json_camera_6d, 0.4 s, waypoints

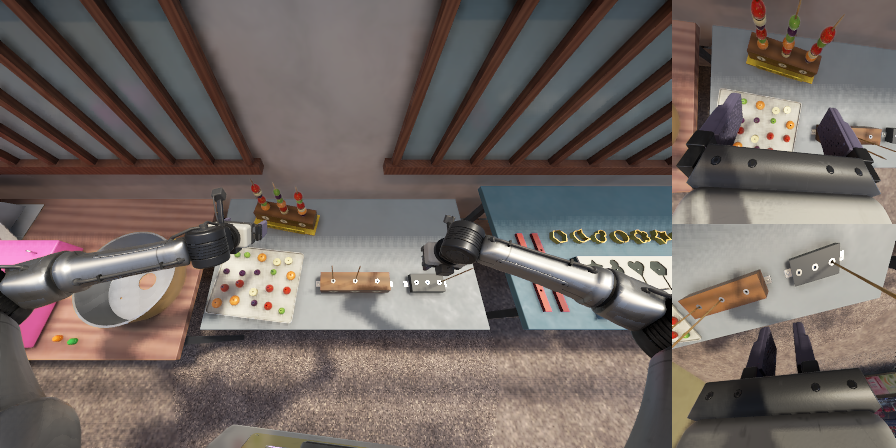R 275 115 647, 0 43 90, 99 9 -4, 24. L -255 7 635, 5 -23 97, 100 8 -4, 94. Base. Head 6 64. Camera 940, 0 -43 -90
{"right": {"position": [0.275, 0.115, 0.647], "rotation": [0.104, -0.897, 0.429, 0.995, 0.094, -0.043], "gripper": 0.024}, "left": {"position": [-0.255, 0.007, 0.635], "rotation": [0.066, -0.971, -0.229, 0.996, 0.077, -0.037], "gripper": 0.094}, "base": [0.000, 0.000, 0.000], "head": [0.101, 1.122]}

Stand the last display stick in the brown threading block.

{"right": {"position": [0.410, 0.118, 0.656], "rotation": [0.104, -0.897, 0.430, 0.995, 0.094, -0.045], "gripper": 0.024}, "left": {"position": [-0.255, 0.007, 0.635], "rotation": [0.066, -0.971, -0.229, 0.996, 0.077, -0.036], "gripper": 0.094}, "base": [0.000, 0.000, 0.000], "head": [0.102, 1.122]}
